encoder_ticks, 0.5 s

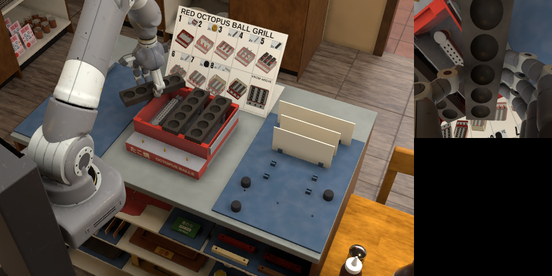R joints -13 42 16 97 -29 50 -44, 584 245 992, 0 0 -100, 38 92 0, 52, tips 0 -39 175, 30 36 178, 0 36 178, -30 36 178. Torso joints 885. Base. Camera -349 -769 2146, 53 45 -72, 63 -77 -1
1897,2529,2228,3150,1722,2614,1548,52,0,-39,175,30,36,178,0,36,178,-30,36,178,885,0,0,2048

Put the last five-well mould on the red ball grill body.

2010,2529,2301,3193,1650,2601,1208,37,0,-8,165,30,20,174,0,20,174,-30,20,174,885,0,0,2048
